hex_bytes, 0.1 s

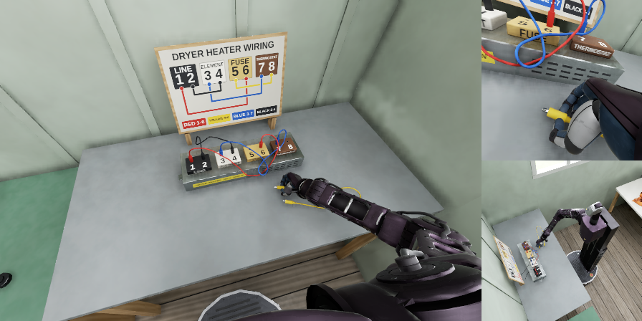R 151 704 401, -42 91 4, 11 0 99, 2, tips 15 27 90, 15 48 91, 6 37 57, -8 33 51, -18 33 46. Base. Head -15 53. Camera 1523, 0 80 60, 100 0 0

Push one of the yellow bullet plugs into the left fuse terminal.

83A80A7AF7E07CF7B3FFF8008008008008008008008008008028057ED800800800800800800800800
